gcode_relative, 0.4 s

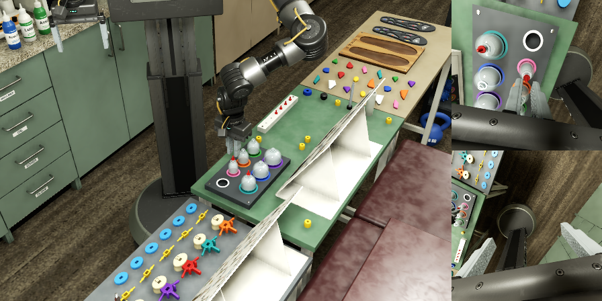R 365 -230 492, 0 0 -100, 0 -100 0, 110. L 408 168 107, 0 0 -100, -67 -75 0, 15. Base. Camera 1623 23 1125, -77 8 -64, 12 99 -2

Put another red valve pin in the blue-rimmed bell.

T2 G91 G1 X-73.4 Y48.9 Z-1.5 A0.0 B0.0 C0.0 S17.6
